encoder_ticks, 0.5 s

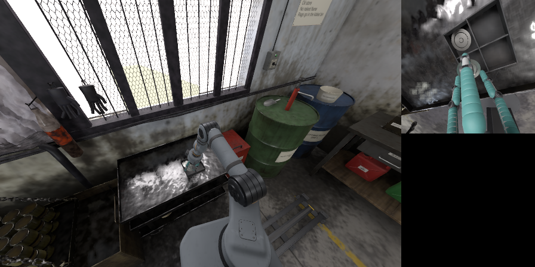R joints 24 -35 75 86 63 16 -86, 639 84 674, 17 26 -95, 48 -87 -15, 65. Torso joints 749. Base. Head -14 42. Camera 20 148 1590, 72 -18 -67, -24 -97 0
2326,1648,2906,3031,2767,2230,1069,65,749,0,0,2048,1889,2527

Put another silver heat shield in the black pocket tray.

2337,1635,2980,2961,2788,2227,1051,56,749,0,0,2048,1889,2527
